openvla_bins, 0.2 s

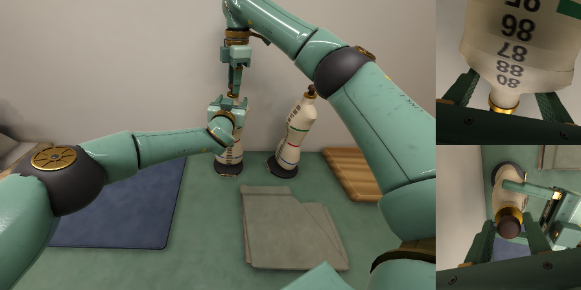R 51 -187 522, -1 75 66, 22 64 -73, 39. L 52 -156 559, 26 -66 71, -97 -17 19, 74. Base. Camera 583, 0 -75 -66

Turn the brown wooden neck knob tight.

128 128 128 130 66 76 91 128 128 128 128 128 128 167 128 128 128
